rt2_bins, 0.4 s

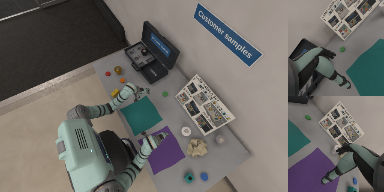R 432 -108 204, 0 0 -100, 100 0 0, 81, tips 13 -10 103, 18 89 104, 3 90 105. L 502 243 181, 0 0 -100, -100 1 0, 81, tips 12 11 103, 18 -89 104, 3 -90 105. Base. Camera 265 -202 1207, 21 38 -90, 86 -51 -2

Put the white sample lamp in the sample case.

0 128 128 128 128 128 128 0 128 128 128 128 128 128 128 128 128 128 128 128 128 128 128 0 128 128 128 128 128 128 128 128 128 132 44 136
